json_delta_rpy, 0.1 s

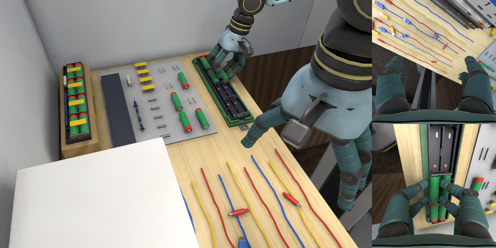R 110 -447 34, 21 -12 -97, 85 -46 24, 19, tips 19 -17 131, 19 18 131, -19 17 131, -19 -19 131. L 457 -84 268, 0 0 -100, 0 -100 0, 112, tips 19 66 131, 19 -66 131, -19 -66 131, -19 66 131. Base. Camera 716 -43 561, -51 -46 -73, -68 73 0

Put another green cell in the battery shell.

{"right": {"position": {"x": 0.0, "y": 0.2, "z": 1.8}, "grip": 0.20, "index": {"index_x": 0.0, "index_y": 1.1, "index_z": -0.1}, "middle": {"middle_x": 0.0, "middle_y": 1.1, "middle_z": -0.1}}}
